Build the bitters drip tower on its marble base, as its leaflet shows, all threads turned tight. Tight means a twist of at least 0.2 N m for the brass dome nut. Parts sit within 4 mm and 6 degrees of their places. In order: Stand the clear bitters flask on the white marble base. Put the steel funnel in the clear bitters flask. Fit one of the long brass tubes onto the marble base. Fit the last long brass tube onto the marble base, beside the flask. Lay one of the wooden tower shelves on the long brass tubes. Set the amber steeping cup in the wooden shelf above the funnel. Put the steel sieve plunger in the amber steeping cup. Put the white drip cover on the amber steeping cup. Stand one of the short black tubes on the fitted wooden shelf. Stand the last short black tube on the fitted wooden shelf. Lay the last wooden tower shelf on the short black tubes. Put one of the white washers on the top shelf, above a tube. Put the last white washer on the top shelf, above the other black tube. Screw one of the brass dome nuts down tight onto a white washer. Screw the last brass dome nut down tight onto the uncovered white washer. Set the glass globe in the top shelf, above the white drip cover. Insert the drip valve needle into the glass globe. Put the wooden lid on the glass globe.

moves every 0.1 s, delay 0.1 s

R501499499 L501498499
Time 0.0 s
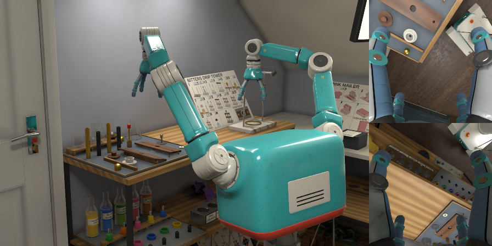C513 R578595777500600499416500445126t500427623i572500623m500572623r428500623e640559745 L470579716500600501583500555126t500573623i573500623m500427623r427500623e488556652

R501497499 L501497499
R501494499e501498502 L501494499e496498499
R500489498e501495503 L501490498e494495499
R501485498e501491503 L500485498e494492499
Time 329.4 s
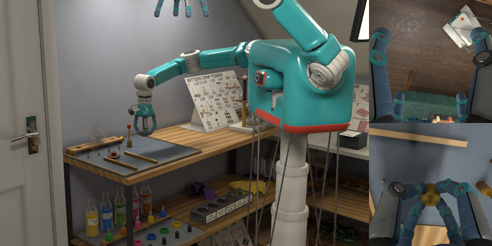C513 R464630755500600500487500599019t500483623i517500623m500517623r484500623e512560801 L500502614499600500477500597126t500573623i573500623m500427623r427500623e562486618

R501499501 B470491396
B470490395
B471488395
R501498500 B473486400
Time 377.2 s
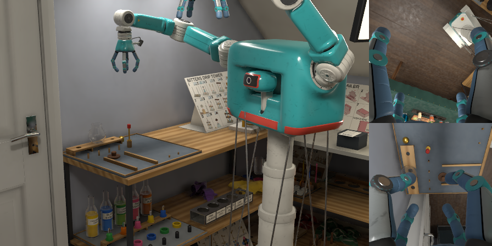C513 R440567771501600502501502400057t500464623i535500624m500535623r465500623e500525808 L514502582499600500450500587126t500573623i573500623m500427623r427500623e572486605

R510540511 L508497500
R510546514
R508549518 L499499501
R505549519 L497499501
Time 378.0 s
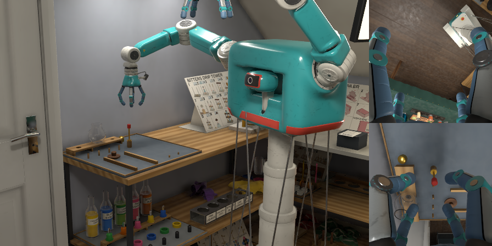C513 R445606785501600501503501400057t500464623i535500624m500535623r465500623e506528814 L517502582499600500449500586126t500573623i573500623m500427623r427500623e575486605

R487532527
R484530530
R483531530
R484534527
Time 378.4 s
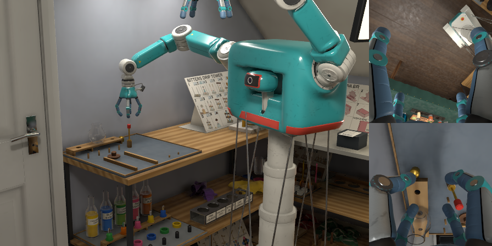C513 R439621797501600500503500400057t500464623i535500624m500535623r465500623e503534813 L517502582499600500449500586126t500573623i573500623m500427623r427500623e574486605

R488536520
R492535512e488521490
R496526506e491515492
R499515502
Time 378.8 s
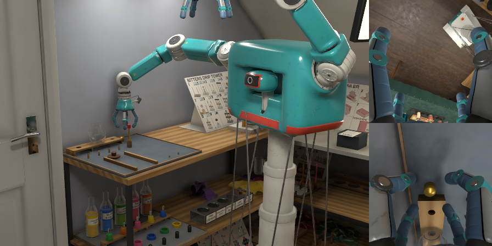C513 R434636805501600500503500400057t500464623i535500624m500535623r465500623e497545810 L516502582499600500449500586126t500573623i573500623m500427623r427500623e574486605

R502507501
R501501500
hold
hold
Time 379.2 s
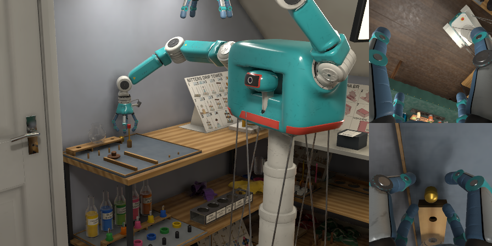C513 R434639805500600501503501400057t500464623i535500624m500535623r465500623e496547808 L517502582499600500449500586126t500573623i573500623m500427623r427500623e574486605

hold
R500504499
R499510498499500500500
R498516497
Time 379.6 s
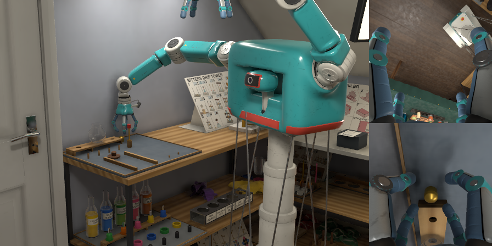C513 R434641805500600501503500400057t500464623i535500624m500535623r465500623e495548808 L517502582499600500449500586126t500573623i573500623m500427623r427500623e574486605

R498518497
R500516498
R500510500
R500504501
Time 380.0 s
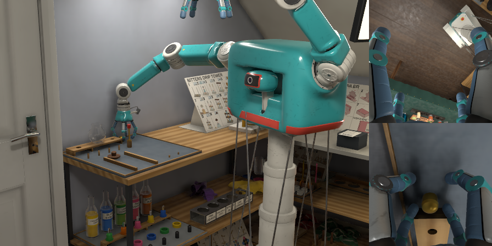C513 R433648803501600500503500400057t500464623i535500624m500535623r465500623e493554806 L517502582499600500449500586126t500573623i573500623m500427623r427500623e574486605

hold
R501499500
Rt500504500i495500500m500496500r504500500
Rt500511500i494500500m500489500r511500500
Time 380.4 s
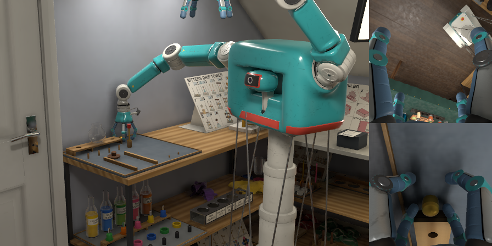C513 R433649804500600500503500400057t500465623i535500624m500535623r465500623e493555805 L517502582499600500449500586126t500573623i573500623m500427623r427500623e574486605

Rt500510500m500490500r510500500
Rt500505500i494500500m500495500r505500500
Ri498500500
Rt500504499i493500498m500494498r505500498
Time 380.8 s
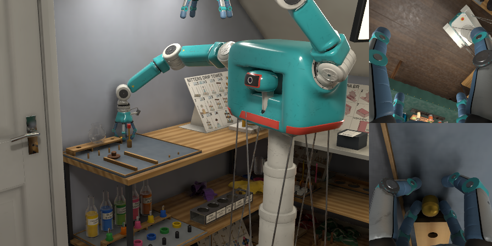C513 R433649804500600500503500400039t500474623i529500624m500527623r473500623e493555805 L517502582499600500449500586126t500573623i573500623m500427623r427500623e574486605

Rt500507497i489500496m500489496r510500496
R503498503
R505498505t500505499m500491497r509500498
R507498507t500495502i505500502m500501501r500500501
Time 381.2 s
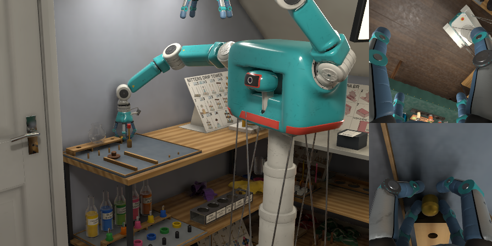C513 R434649804500600500503500400030t500480620i519500620m500524622r475500622e493554806 L517502582499600500449500586126t500573623i573500623m500427623r427500623e574486605

R508498509i507500503
R507498508t500495502m500501501r500500501
R505499505t500494501i507500502m500505501r496500501
R503500503t500492500i509500500m500509500r492500500
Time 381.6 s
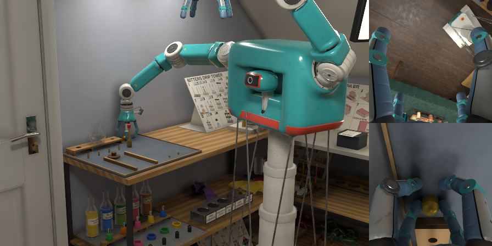C513 R437649807500600500503500400037t500475623i524500623m500526624r474500624e495553808 L517502582499600500449500586126t500573623i573500623m500427623r427500623e574486605

R502499502t500493500i507500500m500509499
Ri505500500m500504499r496500499
hold
Rm500499500
